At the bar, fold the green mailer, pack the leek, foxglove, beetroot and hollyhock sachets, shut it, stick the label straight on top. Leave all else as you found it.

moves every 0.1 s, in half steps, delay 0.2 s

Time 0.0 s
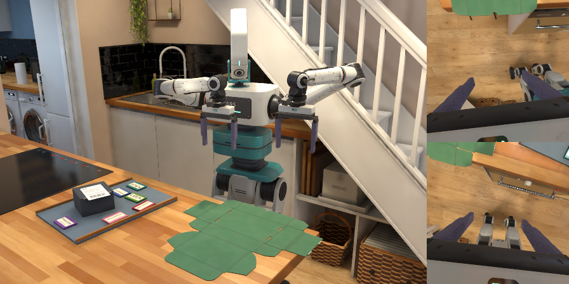C518 R503637652500600500416500554128e443582697 L575631621500600500415500553128e639567661

hold
B500500503
B500500512
B501500523
L502500501 B501500534
R502500499 B501500545
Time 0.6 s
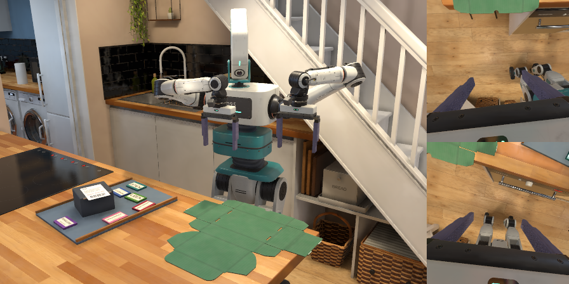C518 R505637651500600500414500552128e444582695 L578631622500600500414500551128e640567662

L502500501 B501500554
B501500561
L502500501 B501500567
B502500572
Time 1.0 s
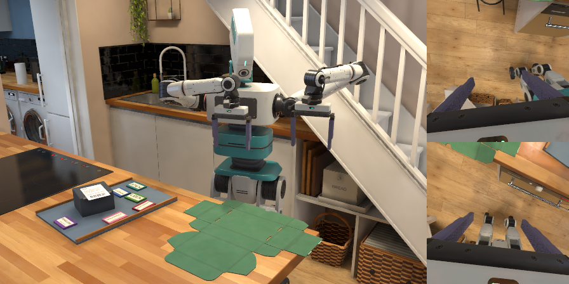C518 R518637647500600500408500538128e451582683 L595631628500600500407500538128e649567676

B502500575
B502500576
B502500575
B502500573
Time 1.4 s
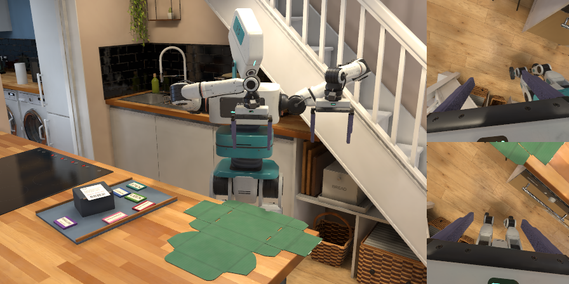C518 R539637644500600500401500517128e465582664 L618631643500600500401500516128e660567702

R500500500 B501500569
B501500563
B501501555
B501501546
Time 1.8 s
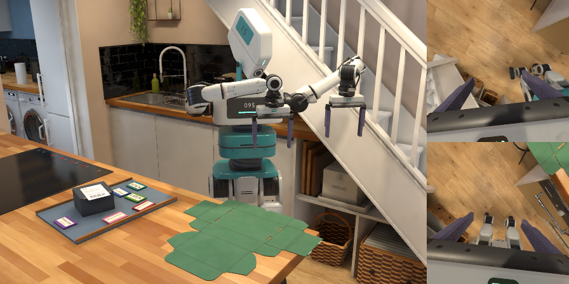C518 R559637646500600500400500494128e483582649 L637631663500600500400500494128e665567730

B501500537
R498500499 L498500499 B501499526
B500500515
L499500498 B502500505
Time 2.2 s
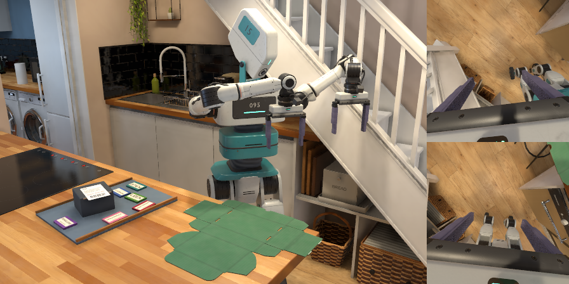C518 R571637649500600500402500481128e497582641 L646631676500600500402500481128e664567748

R500500500 B511500500
B524500499
B537500499
B547500500
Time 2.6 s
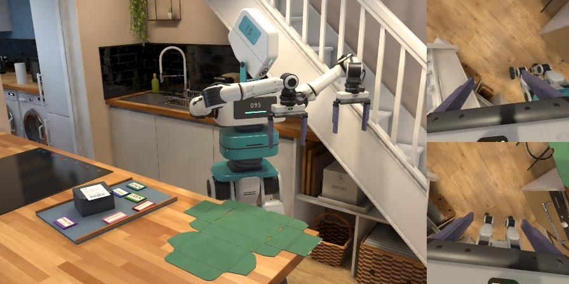C518 R573636647500600500402500479128e499582638 L647631675500600499402500479128e664567749

B555500500
B559500500
B560500500
B557500501
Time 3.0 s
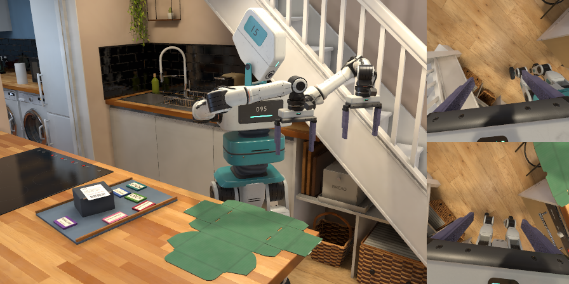C518 R577637625500600500402500480128e503582619 L651631653500600500402500479128e668567730

B551500500
B542500500
B530500500
B517500500
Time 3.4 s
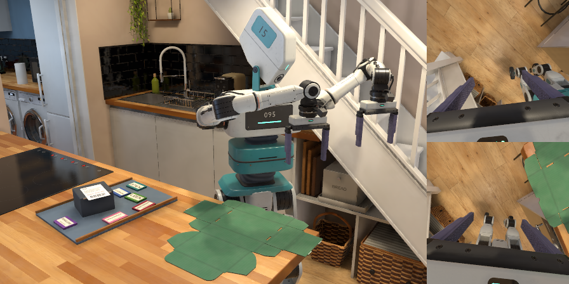C518 R582637600500600500402500480128e508582594 L657631629500600500402500479128e673567705

L499498504 B506500498
B502500490
B505500476
B510500462
